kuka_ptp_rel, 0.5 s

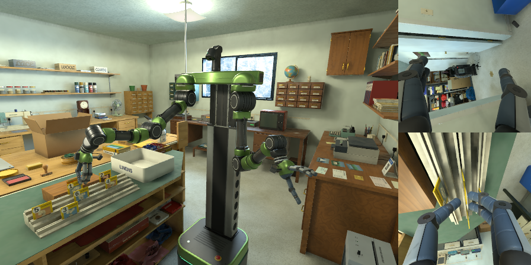R joints -1 56 46 -35 -87 -87, 817 -253 138, 27 9 -96, -3 100 8, 13, tips 0 -15 146, 12 14 147, -12 14 147. L joints 56 0 133 1 -101 -1, 366 637 196, 55 78 -31, -18 -25 -95, 126, tips 0 75 145, 12 -74 147, -12 -74 147. Torso joints 612. Base. Camera 1233 745 587, -79 -57 -22, -59 81 1

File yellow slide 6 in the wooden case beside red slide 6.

R: PTP_REL {A1 -0.01, A2 -0.29, A3 0.72, A4 0.00, A5 -0.30, A6 -0.20}
R: GRIP(12.5)
L: PTP_REL {A1 0.20, A2 -0.06, A3 0.12, A4 0.16, A5 -0.03, A6 -0.11}
SET_base({forward 0.5, left 0.0, turn_left 0.00})
